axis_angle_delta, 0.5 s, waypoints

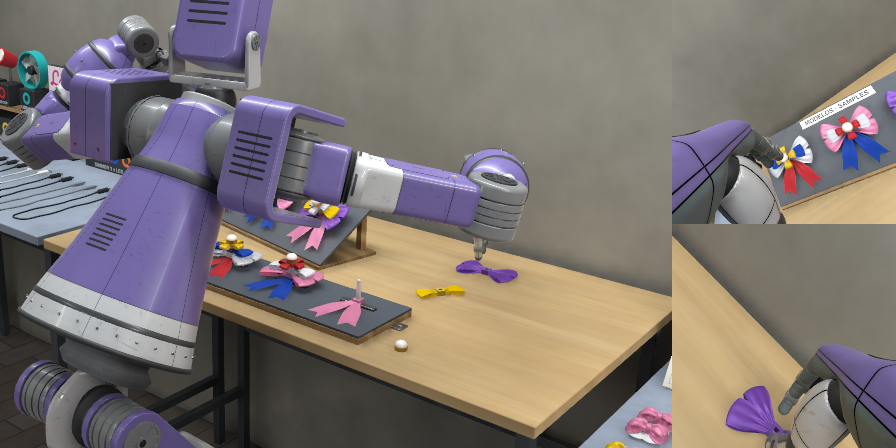R 623 -225 53, -1 1 -100, 96 29 0, 13, tips 15 27 124, 15 65 126, 6 44 74, -10 40 66. L 388 381 249, 0 0 -100, -100 0 0, 96, tips 15 12 123, 21 -106 124, 4 -106 125, -13 -107 122. Base. Camera -947 -1074 690, 75 58 -32, 62 -78 3

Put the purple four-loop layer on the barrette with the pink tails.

right position: 3.2 -2.1 -0.4; rotation: -0.02 -0.03 -1.00 10.1; gripper: 1.2; thumb: 0.0 0.1 0.0; index: 0.0 0.1 0.0; middle: 0.1 0.0 0.0; ring: 0.0 0.0 0.0
left position: 0.0 0.0 0.0
base: 0.0 0.0 0.0
